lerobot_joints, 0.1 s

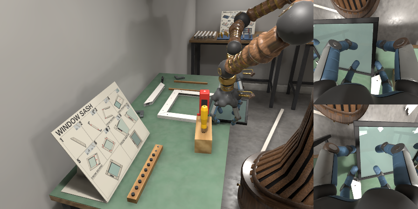R joints 16 63 -112 111 57 -67 47, 392 160 29, -7 24 -97, 56 81 16, 84, tips 0 -52 179, 52 0 179, 0 52 179, -52 0 179. L joints 91 85 -137 129 63 -48 9, 350 373 29, 2 -25 -97, -81 56 -16, 79, tips 0 54 179, 46 0 177, 0 -45 177, -53 4 179. Torso joints 467. Base. Camera 84 1424 653, 48 -74 -46, -85 -52 -6
{"right_j1.pos": 15.8, "right_j2.pos": 63.4, "right_j3.pos": -112.5, "right_j4.pos": 111.4, "right_j5.pos": 57.1, "right_j6.pos": -66.7, "right_j7.pos": 47.2, "right_grip.pos": 43, "right_thumb_x.pos": 0.0, "right_thumb_y.pos": -52.0, "right_thumb_z.pos": 178.9, "right_index_x.pos": 51.8, "right_index_y.pos": -0.4, "right_index_z.pos": 178.9, "right_middle_x.pos": -0.1, "right_middle_y.pos": 51.8, "right_middle_z.pos": 179.1, "right_ring_x.pos": -51.9, "right_ring_y.pos": -0.4, "right_ring_z.pos": 179.1, "left_j1.pos": 91.2, "left_j2.pos": 85.2, "left_j3.pos": -136.9, "left_j4.pos": 129.2, "left_j5.pos": 63.0, "left_j6.pos": -47.7, "left_j7.pos": 8.6, "left_grip.pos": 41, "left_thumb_x.pos": 0.0, "left_thumb_y.pos": 54.3, "left_thumb_z.pos": 178.6, "left_index_x.pos": 45.9, "left_index_y.pos": -0.1, "left_index_z.pos": 177.4, "left_middle_x.pos": 0.1, "left_middle_y.pos": -44.5, "left_middle_z.pos": 177.3, "left_ring_x.pos": -52.7, "left_ring_y.pos": 4.0, "left_ring_z.pos": 178.9, "t1.pos": 467.4, "forward.pos": 0.0, "left.pos": 0.0, "turn_left.pos": 0.0}

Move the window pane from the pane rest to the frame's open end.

{"right_j1.pos": 15.3, "right_j2.pos": 64.4, "right_j3.pos": -112.5, "right_j4.pos": 110.6, "right_j5.pos": 58.7, "right_j6.pos": -65.5, "right_j7.pos": 45.1, "right_grip.pos": 42, "right_thumb_x.pos": 0.0, "right_thumb_y.pos": -50.3, "right_thumb_z.pos": 178.0, "right_index_x.pos": 52.2, "right_index_y.pos": -0.1, "right_index_z.pos": 178.6, "right_middle_x.pos": -0.1, "right_middle_y.pos": 51.5, "right_middle_z.pos": 179.0, "right_ring_x.pos": -39.0, "right_ring_y.pos": 8.5, "right_ring_z.pos": 175.0, "left_j1.pos": 91.5, "left_j2.pos": 84.6, "left_j3.pos": -136.6, "left_j4.pos": 129.5, "left_j5.pos": 62.2, "left_j6.pos": -47.7, "left_j7.pos": 9.9, "left_grip.pos": 34, "left_thumb_x.pos": 0.0, "left_thumb_y.pos": 51.2, "left_thumb_z.pos": 178.4, "left_index_x.pos": 46.9, "left_index_y.pos": -0.1, "left_index_z.pos": 177.4, "left_middle_x.pos": 0.0, "left_middle_y.pos": -46.8, "left_middle_z.pos": 178.0, "left_ring_x.pos": -48.7, "left_ring_y.pos": -2.0, "left_ring_z.pos": 177.9, "t1.pos": 467.7, "forward.pos": 0.1, "left.pos": -0.1, "turn_left.pos": 0.0}
